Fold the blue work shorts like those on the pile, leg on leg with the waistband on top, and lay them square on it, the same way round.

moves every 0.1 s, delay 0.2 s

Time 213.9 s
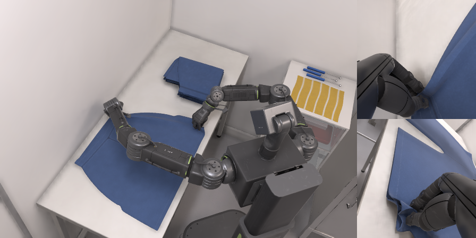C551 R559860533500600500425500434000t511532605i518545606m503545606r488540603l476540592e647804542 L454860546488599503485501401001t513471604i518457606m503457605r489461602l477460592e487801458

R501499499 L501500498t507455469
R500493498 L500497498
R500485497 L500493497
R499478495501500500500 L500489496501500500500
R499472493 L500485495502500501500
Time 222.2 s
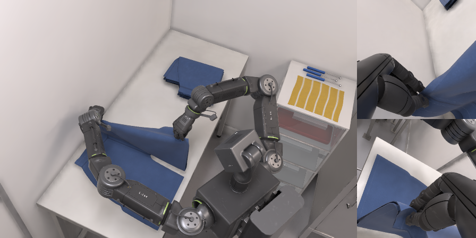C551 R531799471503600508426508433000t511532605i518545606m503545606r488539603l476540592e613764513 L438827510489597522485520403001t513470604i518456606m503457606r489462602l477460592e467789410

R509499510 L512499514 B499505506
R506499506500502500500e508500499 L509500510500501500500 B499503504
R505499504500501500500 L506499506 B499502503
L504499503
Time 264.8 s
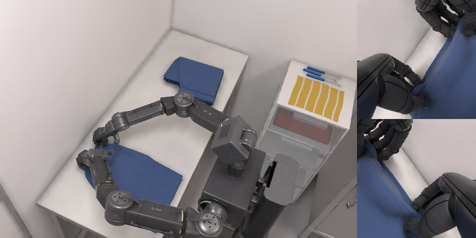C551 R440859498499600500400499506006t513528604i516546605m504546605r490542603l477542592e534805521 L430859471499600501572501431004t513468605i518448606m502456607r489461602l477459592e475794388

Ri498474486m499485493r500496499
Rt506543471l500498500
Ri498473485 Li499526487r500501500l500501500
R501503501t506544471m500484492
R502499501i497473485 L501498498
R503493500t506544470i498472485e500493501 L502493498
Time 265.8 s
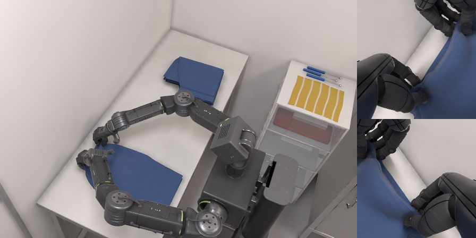C551 R440858498499600500400499506003t514530604i518546606m502546606r489541603l477540592e534803522 L430858471500600500572500431000t515465604i517448606m502456607r489461602l477460592e475793388

R509469497 L508469496
R510468496m502482490 L509468495
R513466495 L511467494t504460470i499528486r500501500
R515465494 L514466493
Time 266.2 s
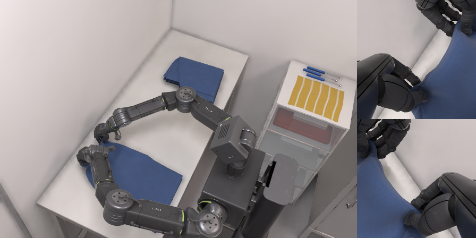C551 R442848497499600500400499506003t514531604i518547607m504546607r489540603l477540592e536798524 L432849470500600500572500431000t516464604i517448606m502457607r489461602l477460592e476786385

R518464492 L517465492
R520464491 L519465491e504478487
R522466491 L521467490e505478486
R524467490 L523468489
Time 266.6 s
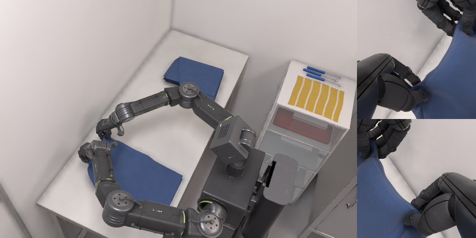C551 R447838495499600500400499506003t514531604i518547607m503546607r489540603l477540592e539793527 L436838468499600500572501431000t517463604i518448606m502458607r489462602l477460592e477780380

R525469489 L525471488
R527472488e512483507 L526472487
R527474488 L527475487
R528477488 L527478487
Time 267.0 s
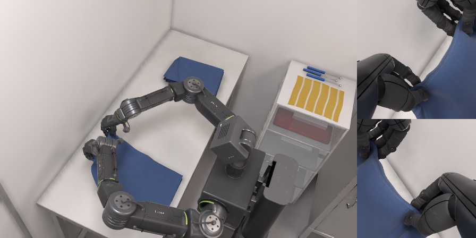C551 R454828492499600500400499506003t514531604i518547607m503546607r489540603l477540592e543788530 L442829465499600500572501431000t517463604i518448606m502458607r489462602l477460592e479774375

R527480488 L527481487
R526482489 L525482488
R524485490 L523485489e506488489
R522486491e510486503 L521486490
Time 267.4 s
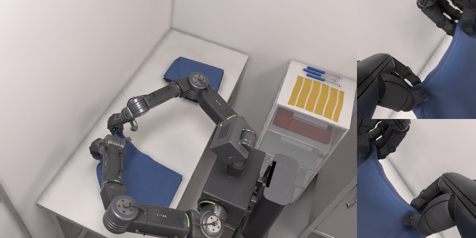C551 R462821489499600500400499506003t514531604i518547607m503546607r489540603l477540592e547783532 L451822462499600501573501431000t517463604i518448606m502458607r489462602l477460592e480770370

R520488491e510483502 L519489490
R518490493e509483501 L517491492
R513493495 L512493494
hold
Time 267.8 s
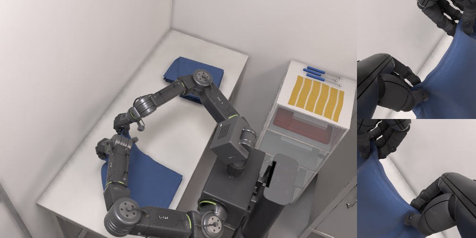C551 R467817486499600500400499506003t514531604i518547607m503546607r489540603l477540592e550780533 L456818459499600500572501431000t517463604i518448606m502458607r489462602l477460592e482767367

hold
hold
hold
hold
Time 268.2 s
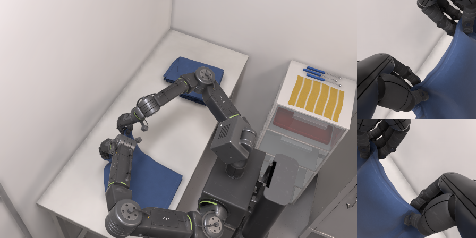C551 R470816485499600500400499506003t514531604i518547607m503546607r489540603l477540592e551777534 L459817458500600500572500431000t517463604i518448606m502458607r489462602l477460592e483765366

B499500500
B490500500
B476500500
B460500501
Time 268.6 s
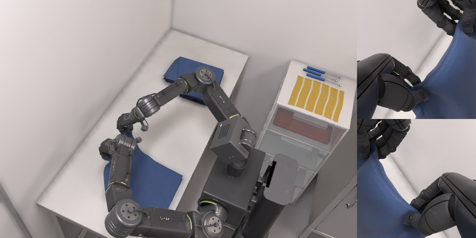C551 R471816485500600500400500506003t514531604i518547607m503546607r489540603l477540592e553777533 L460817458500600500572500431000t517463604i518448606m502458607r489462602l477460592e484765365

B449500501
B442500501
L501500499 B442500500
B448500500
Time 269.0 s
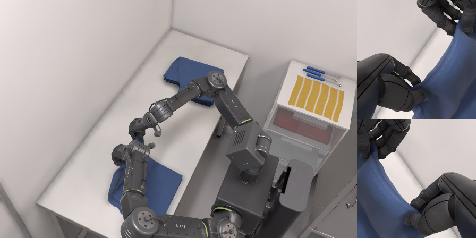C551 R487815478499600500400499506003t514531604i518547607m503546607r489540603l477540592e565777528 L476816451500600500572501431000t517463604i518448606m502458607r489462602l477460592e496765360

B459500500
B474500501
hold
hold
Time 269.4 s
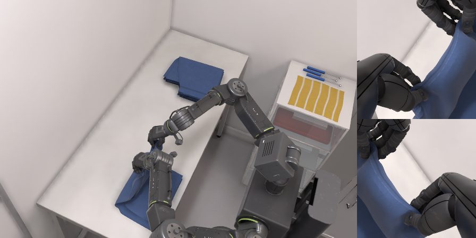C551 R506815469499600500400499506003t514531604i518547607m503546607r489540603l477540592e586778518 L495816442499600500573501431000t517463604i518448606m502458607r489462602l477460592e518766351

hold
hold
hold
hold
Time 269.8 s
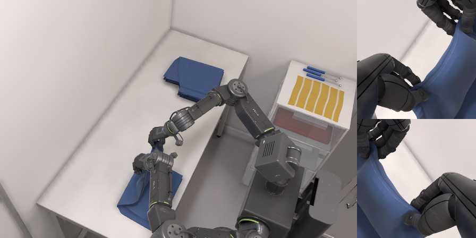C551 R505816470500600500400500506003t514531604i518547607m503546607r489540603l477540592e586778518 L494817443500600500573500431000t517463604i518448606m502458607r489462602l477460592e518766350

hold
hold
hold
hold
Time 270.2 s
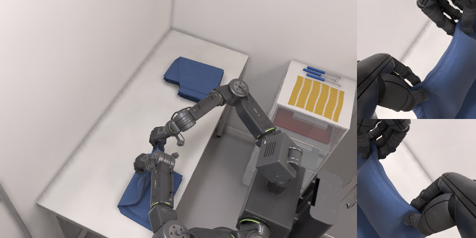C551 R505816469499600500400499506003t514531604i518547607m503546607r489540603l477540592e586777518 L494817442500600500573500431000t517463604i518448606m502458607r489462602l477460592e518765350

hold
L501499499
R502500499 L502500499
R504503498 L504503498
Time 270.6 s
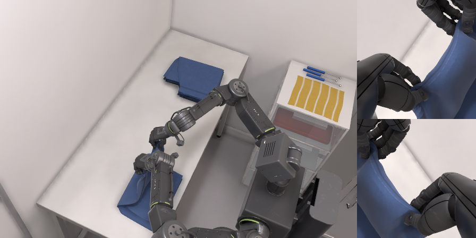C551 R506816469499600500400499506003t514531604i518547607m503546607r489540603l477540592e586777518 L495817442500600500573500431000t517463604i518448606m502458607r489462602l477460592e518765350

R508506497 L507506497
R511509496 L510509495
R514511495 L513511494
R515513494 L515513493
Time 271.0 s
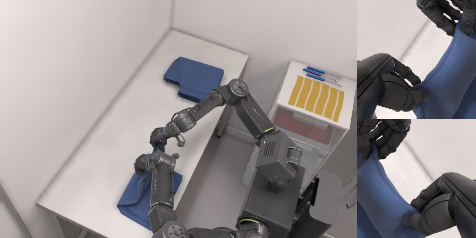C551 R507817469499600500400500506003t514531604i518547607m503546607r489540603l477540592e587778519 L496818442500600500573500431000t517463604i518448606m502458607r489462602l477460592e518766350

R517515493 L516515493
R519518492 L518517492
R520519492 L519519492
R521521492 L520521491
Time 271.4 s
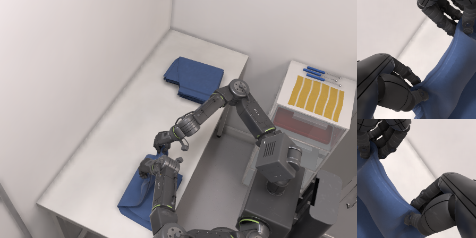C551 R511821467499600500400499506003t514531604i518547607m503546607r489540603l477540592e588779520 L500822440499600500573501431000t517463604i518448606m502458607r489462602l477460592e518767349

R521522492 L520522491
R522523491 L521523490e498505498
R522524491 L520524490
R521525491 L520525491
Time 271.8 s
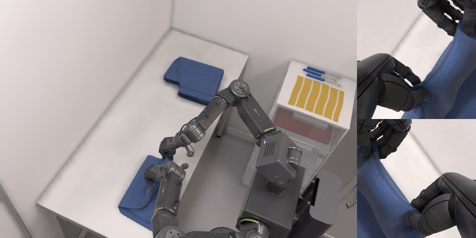C551 R518829464499600500400499506003t514531604i518547607m503546607r489540603l477540592e590783522 L506829437499600500573501431000t517463604i518448606m502458607r489462602l477460592e517769347

R520526492e501509502 L519525491
R519527492 L518526491
R518527493 L517526492
R518526493 L516526492
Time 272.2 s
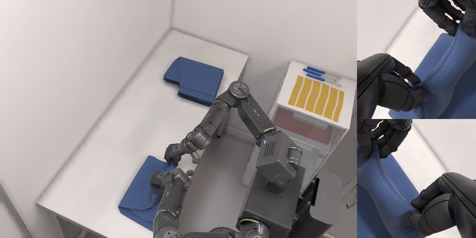C551 R524837462499600500400499506003t514531604i518547607m503546607r489540603l477540592e591786523 L512837435499600500573501431000t517463604i518448606m502458607r489462602l477460592e516771347

R516526493 L515525493
R515524494 L514524493
R514523494 L513522494e496510505
R512521495 L511521494
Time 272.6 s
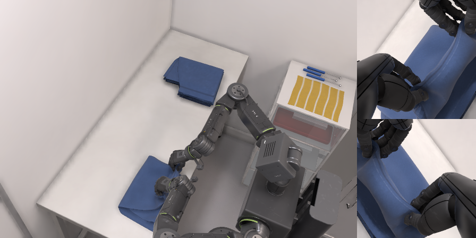C551 R528844460499600500400499506003t514531604i518547607m503546607r489540603l477540592e591789524 L516844433500600500573501431000t517463604i518448606m502458607r489462602l477460592e515775347

R511519495 L511519495
R510517496 L509516495
R509514496 L508513496
R506509498 L505509497
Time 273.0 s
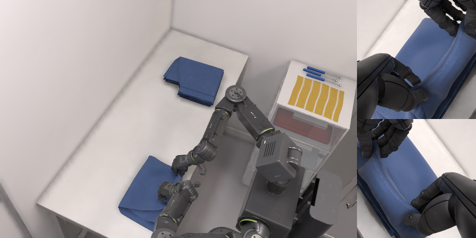C551 R532851458499600500400499506003t514531604i518547607m503546607r489540603l477540592e590794524 L520851432500600500573501431000t517463604i518448606m502458607r489462602l477460592e513779349

hold
hold
hold
hold
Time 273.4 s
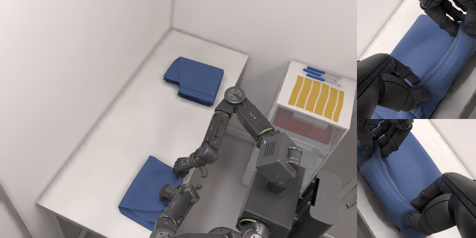C551 R533853458499600500400499506003t514531604i518547607m503546607r489540603l477540592e590795524 L521854431500600500573500431000t517463603i518448606m502458607r489462602l477460592e513781349

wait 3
R500502500 L500502499
R500504500 L500503499
R500505501 L499505499
R500505501e498499498 L499505500
R500504501e498498498
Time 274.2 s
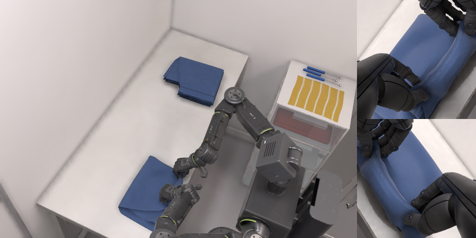C551 R533854458499600500400499506003t514531604i518547607m503546607r489540603l477540592e590796524 L521854431500600500573501431000t517463603i518448606m502458607r489462602l477460592e513781349

Re498498498 L500503500
L500502499
hold
hold
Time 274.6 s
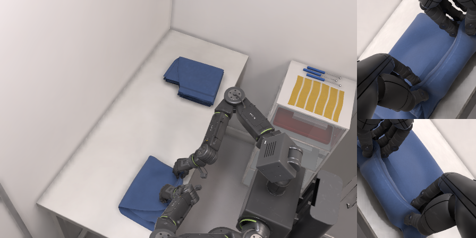C551 R533855458499600500400499506003t514531604i518547607m503546607r489540603l477540592e589795524 L521855431500600500573501431000t517463603i518448606m502458607r489462602l477460592e512782350

Rt505539476i497474487m501486492r500502501l499503501 Lt502465476i499524488m502512492r500497501l499498501
Rt501517493i499494497m500503498r499512502l496513503 Lt498489494i499506497m501494499r499485503l496487503
Rt498485501i500522500m499522499r498527501l498530501 L500500499t496522502i500485500m500475501r498468502l498470501
Rt497472500i499527499m498524499r500532499l501530499 Lt495535501i501478499m500467499r500467500l501470498
R500500500t498467500i499525498m499520499l504521497 Lt495538500i501477499m501473497r501479498l503478496
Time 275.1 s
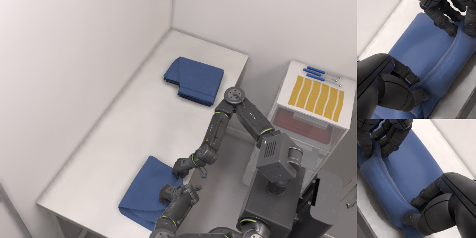C551 R533855458499600500400499506009t514531604i518552607m504554606r488552604l473554595e590795524 L521855431500600500573500431006t517465603i517444606m503449607r488447605l473446595e512782350

Rt499476498m499513499r502512498l502511497 Lt497525498i500488499m501487498r502490497
Rt500493499i500504499m499506499l501505498 L501499500t499507499i500497500m500497499l501493498
Rt500501501 Lt501498500m500501500
Rt500504501 Lr500499500
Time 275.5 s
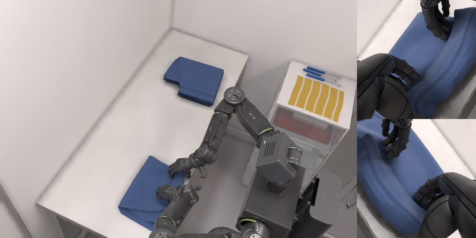C551 R533855458500600500400500506063t513499604i517576605m503575606r489576603l477574592e589795524 L521855431500600500573500431065t512501604i518423605m504423605r489425602l477427592e512782349

L501499500
R501498500
L501498500
R501497499
L501498499
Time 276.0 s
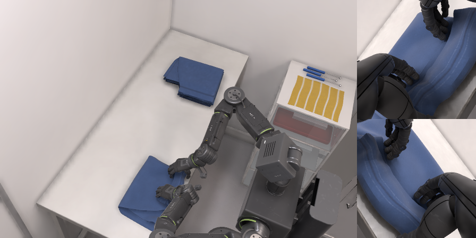C551 R533855458500600500400500506060t513503605i518576605m503576605r490576602l477575592e590795524 L521855431500600500573500431060t513497604i518424605m504424605r489424602l477423591e512782350

R500496499 L500496499
R500493500 L500492499
R500489500 L500488500
R501485500 L500484500
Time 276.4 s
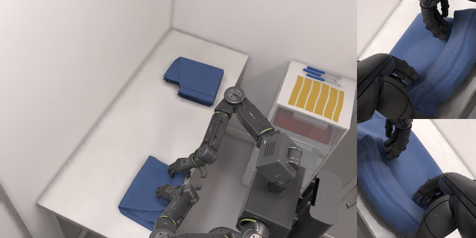C551 R533854458500600500400500506060t513503605i518576605m503576605r490576602l477575592e590795524 L521854431500600500573500431060t513497604i518424605m504424605r489424602l477423591e513781349

R500482500 L499481500
R499480501e502485499 L498478500e505484495
R497479502e502478498 L496477499
R495478504500501500500e503475498 L493476499
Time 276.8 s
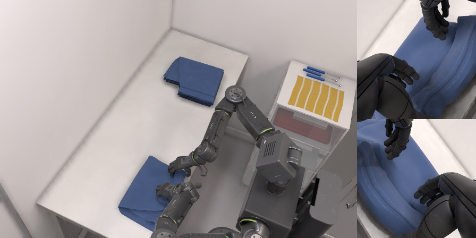C551 R533851458500600500400500506060t513503605i518576605m503576605r490576602l477575592e590793524 L521851431500600500573500431060t513497604i518424605m504424605r489424602l477422591e513779348

R493478505 L489477498
R491478507 L486478497
R489478508 L483479496
R487480509 L481480495
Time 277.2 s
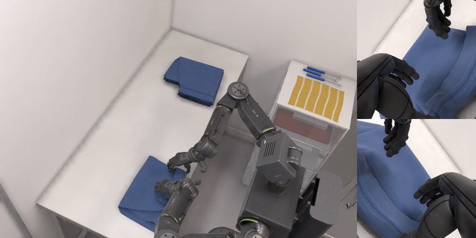C551 R531843459500600500400500506060t513503605i518576605m503576605r490576602l477575592e591785523 L518843431500600500573500431060t513497604i518424605m504424605r489424602l477422591e516773345

R486481510 L480482495
R485483510 L479484495
R486484510 L479485495500500500500
R486486510 L480487494
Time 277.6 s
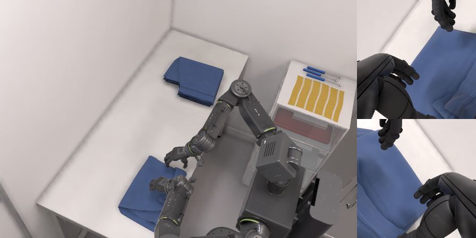C551 R527838462500600500400500506060t513503605i518576605m503576605r490576602l477575592e592783523 L513837430500600500573500431060t513497604i518424605m504424605r489424602l477422591e517772341

R488488509 L482489495
R490490508 L484490495
R492492506 L489493497
L493495498
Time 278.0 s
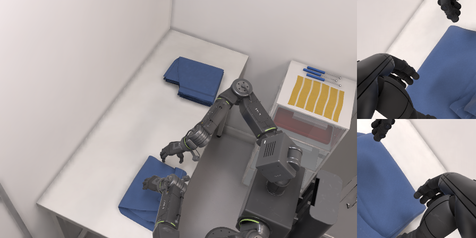C551 R522833465500600500400500506060t513503605i518576605m503576605r490576602l477575592e593781523 L506833428500600500573500431060t513497604i518424605m504424605r489424602l477422591e519771337

hold
hold
hold
hold
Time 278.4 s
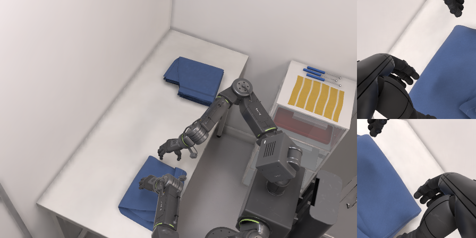C551 R520832466500600500400500506060t513503605i518576605m503576605r490576602l477575592e593781523 L503832427500600500573500431060t513497604i518424605m504424605r489424602l477422591e519771337

R497501501500501500500 L497501500500499500500
R494502502500502499500 L493502500500498499500
R489503504500503499500 L489503501499497499500e499499506
R486504505500503499500e491500495 L486504502499497499500
R484505506500504499500e489501494 L483505503499496499500
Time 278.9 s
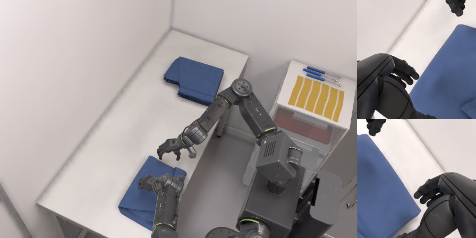C551 R519832467500600500400501508060t513503605i518576605m503576605r490576602l477575592e592781523 L501832427501600500574499433060t513497604i518424605m504424605r489424602l477422591e519772337

R483506506500505499500e488500493 L481506503499495499500
R481507507499506498500 L479507503499494499500
R480508507499506498500 L478508503499494499500
R478510507499506498500 L477510503499494498500
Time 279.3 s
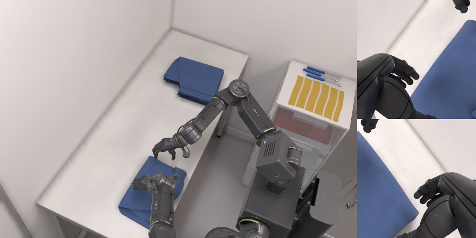C551 R513834469502600499401502513060t513503605i518576605m503576605r490576602l477575592e588781521 L495834428502600499577497436060t513497604i518424605m504424605r489424602l477422591e518772340

R478511507499506498500 L477511504499494498500
R478514508500507498500 L477513504499493498500
R479515508500507498500 L477515504499493498500
R480517508500507499500 L478517504499493499500
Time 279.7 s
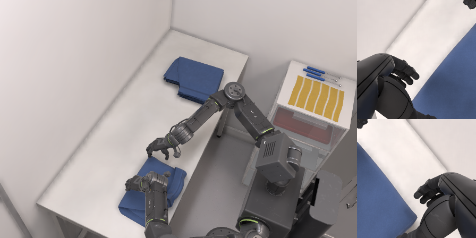C551 R506838471505600498402505519060t513503605i518576605m503576605r490576602l477575592e584783518 L488838429505600498581494441060t513497604i518424605m504424605r489424602l477422591e516774343

R482519506500506499500 L480519504499494499500
R484521506 L482521504e494510515
R486523505500504499500 L485523504500496500500e495509515
R488523505 L487524503500497500500e495511514
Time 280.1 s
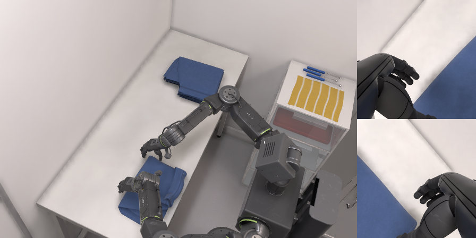C551 R500843473507600498404507525060t513503605i518576605m503576605r490576602l477575592e580786516 L482843430507600497584492447060t513497604i518424605m504424605r489424602l477422591e514777346

R491524503500503500500 L490524503500497500500
R494523502500503500500 L493522502500497500500
R497522501e493509495 L496522501
R498520501 L498520500
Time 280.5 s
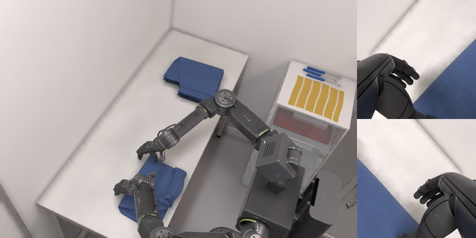C551 R496850475508600497405508529060t513503605i518576605m503576605r490576602l477575592e577790514 L478850431508600497586492449060t513497604i518424605m504424605r489424602l477422591e513780350

R500518500 L500519500
R501516500 L501516500500500500500
R502514500 L502514500
R501509500
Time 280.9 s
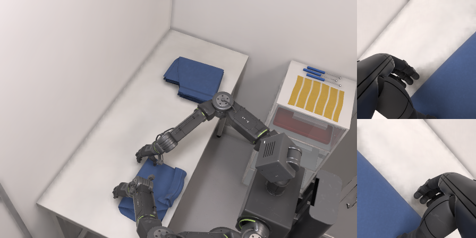C551 R496857475508600497405508530060t513503605i518576605m503576605r490576602l477575592e575792512 L477857431508600497587492451060t513497604i518424605m504424605r489424602l477422591e512783352

L501505499
hold
L501501499
Lt499500501
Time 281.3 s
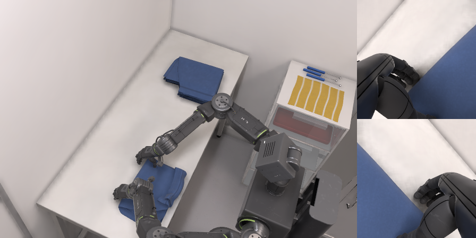C551 R496859475508600497405508530060t512503605i518576605m503576605r490576602l477575592e575794512 L477860431508600497587491451060t513497604i518424605m504424605r489424602l477422591e511785353

hold
Rt500502500i500497500m500497500r500498500l500498500 Lt499496500i500502500m500503500r500503500l500503501
R502500499t500504500i500495500m500495500r500495500l500496500 L502500499i500505500m500505500r500505500l500505501
R504500499t500504500i500495500m500495500l500497500 L503500499m500505500r500505500
R504500499t500505500i500495500m500495500r500495500l499500499 L504500498t500495500i500505500m500505500r500505500l500505500
R505500499i500495500m500495500r500495500l499502499 L504500498t500495500i500505500m500505500r500505500l500504500
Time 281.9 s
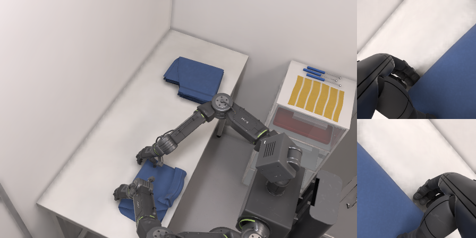C551 R496859475508600497405508530054t512505604i518571605m503572605r490572602l478569593e575794512 L477859431508600497587491451054t513495604i518428605m504429605r489428602l477427592e511785353

R505500499t500505500i500495500m500495500r500495500l499502498 L504500497t500495500i500505500m500505500r500505500l500504500
R505500498t501505500i500495500m500495500r500495500l499507498 L504500498t500495500i500505500m500505500r500505500l500504500
R505500499t501505500i500495500m500495500r500495500 L504500498t500495500i500505500m500505500r500505500l500504500
R504500498t500505500i500495500m500495500r500495500 L505500498t500495500i500505500m500505500r500505500l500504500
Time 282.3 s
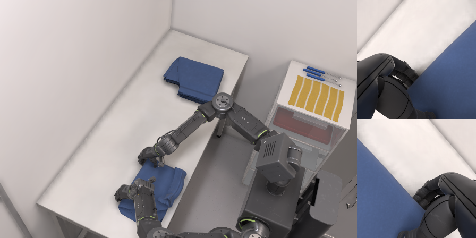C551 R497859474508600497405508530043t512510604i518565605m503566605r490566602l477570592e575794513 L478859431508600497587491451044t513491604i518434605m504435605r489434602l477433592e511785352

R505500498t500505500i500495500m500495500r500495500 L505500498t500495500i500505500m500505500r500505500l500504500
R505500498t500505500i500495500m500495500r500495500 L505500497t500495500i500506500m500505500r500505500l500504500
R505500498t501505500i500495500m500495500r500495500 L505500497t500495500i500506500m500505500r500505500l500504500
R505500499i500494500m500495500r500495500 Lt500495500i500506500m500505500r500505500l500504500
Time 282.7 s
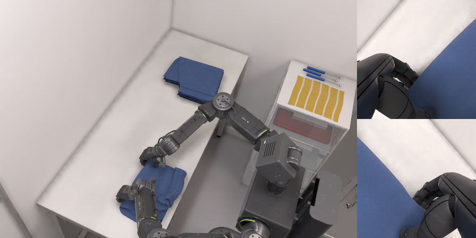C551 R498859474508600497405508530034t512514604i518561605m503560605r490560602l477575591e576794513 L479859430508600497587491451035t513487604i518439606m504440605r489440602l477438592e512785351

R505501499t501505500i500494500m500495500r500495500 L504500498t500495500i500507500m500505500r500505500l500505500
R505501498i500493500m500495500r500494500 L504500498t500494500i500508499m500505500r500505500l500505500
R505501498t500505500i500493500m500495500r500494500 L505500497t500494500i500509499m500506500r500505500l500505500
R505500498t500505500i500493500m500495500r500494500 L505501497t500493500i500509499m500506500r500505500l500505500
